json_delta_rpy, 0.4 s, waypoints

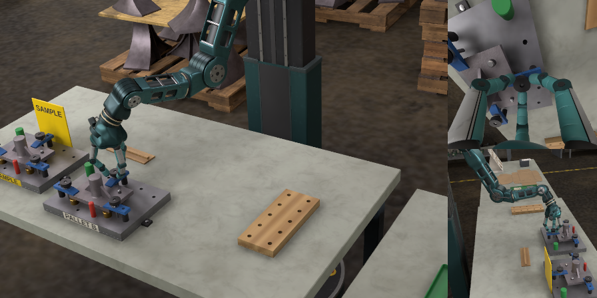R 521 -172 87, 1 0 -100, -66 75 0, 29, tips 0 -23 153, 20 11 153, -20 11 153. Base. Camera 1590 1019 1080, -68 -51 -52, -56 82 -8

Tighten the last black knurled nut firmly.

{"arm": {"position": {"x": -0.2, "y": 0.7, "z": 0.1}, "rotation": {"roll": -0.1, "pitch": 0.6, "yaw": -42.4}, "grip": 0.07, "thumb": {"thumb_x": 0.0, "thumb_y": 17.7, "thumb_z": -7.5}, "index": {"index_x": -20.5, "index_y": -11.3, "index_z": -10.6}, "middle": {"middle_x": 20.4, "middle_y": -12.2, "middle_z": -11.5}}, "base": {"forward": -0.2, "left": 0.0, "turn_left": 0.0}}
